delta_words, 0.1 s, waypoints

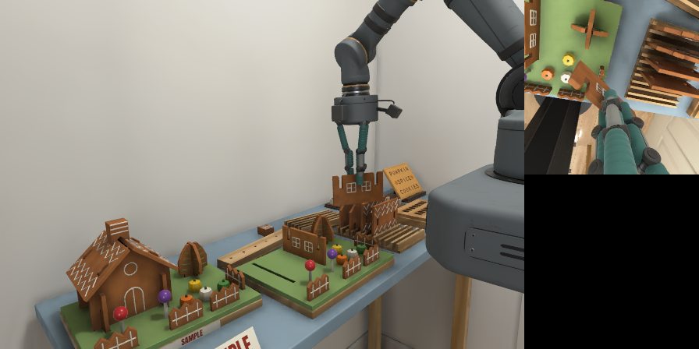R 226 184 844, 3 100 -1, -16 1 99, 13. Base. Camera 381, -1 19 98, 100 4 0

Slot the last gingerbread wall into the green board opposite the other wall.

R left 35 up 6 near 22 cw 10 close 5 B500500500
